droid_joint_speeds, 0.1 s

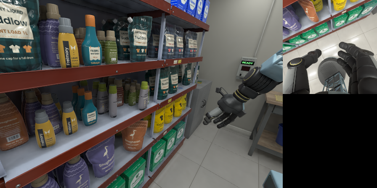R joints 52 -5 -1 146 40 20 39, 369 -308 95, 41 -18 -90, -59 -80 -11, 52, tips 0 -39 176, 30 36 178, 0 36 178, -30 36 178. Torso joints 543. Base. Camera 418 406 444, 44 -83 -35, -87 -49 6

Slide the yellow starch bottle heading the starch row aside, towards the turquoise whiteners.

[-0.07, 0.09, 0.16, -0.04, -0.18, -0.25, 0.27, 0.66, 0.000, 0.000, 0.000, 0.000, 0.000, 0.000, 0.000, 0.000, 0.000, 0.000, 0.000, 0.000, 0.000, 0.000, 0.000, 0.00]
